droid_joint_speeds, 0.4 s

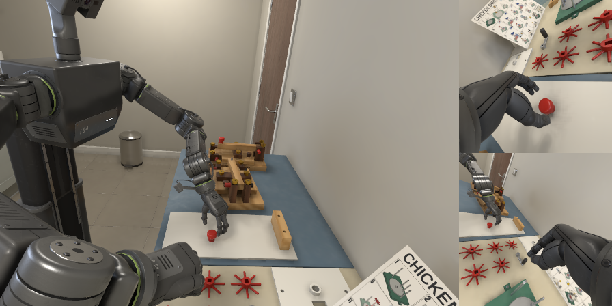R joints 92 60 -98 45 148 -79 -73, 570 -428 1134, -1 33 -95, 58 77 26, 0, tips 8 37 102, 17 40 105, 6 37 57, -8 35 51, -18 34 46. L joints 58 17 -83 88 32 -60 50, 533 -49 922, 0 0 -100, -88 47 0, 53, tips 12 -7 105, 20 -72 106, 6 -72 105, -8 -34 55, -18 -33 50. Torso joints 830. Base. Camera 672 -680 1469, -16 90 -41, 97 21 10

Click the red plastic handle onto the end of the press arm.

[0.00, 0.00, 0.00, 0.00, 0.00, 0.00, 0.00, 1.00, 0.000, 0.000, 0.000, 0.000, 0.000, 0.000, 0.000, 0.000, 0.000, 0.000, 0.000, 0.000, 0.000, 0.000, 0.000, -0.08, -0.02, -0.02, -0.12, -0.05, 0.12, -0.01, 0.46, 0.000, -0.010, 0.000, 0.000, 0.010, 0.000, 0.000, 0.015, -0.002, 0.000, 0.000, 0.000, 0.000, 0.000, 0.000, 0.000, 0.000, 0.000, 0.000]
